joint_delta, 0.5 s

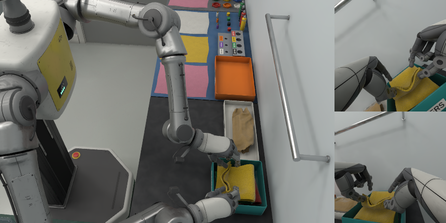R joints 15 49 -33 98 14 -2 80, 686 -260 111, 41 73 -54, 87 -14 47, 12, tips 15 31 134, 17 71 135, 7 47 80, -11 43 71. L joints 107 0 -118 73 -141 61 -56, 696 -172 117, 48 -4 -88, -87 11 -48, 12, tips 15 -31 134, 16 -71 135, 7 -47 80, -11 -43 71. Torso joints 701. Base. Camera 525 -720 1036, -5 64 -77, 100 7 0

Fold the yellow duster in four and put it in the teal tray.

R504524499534505461517501t500499500i500501500m500500500r500500500 L518517509520519495489501t500501500i500499500m500500500r500500500 B500500500
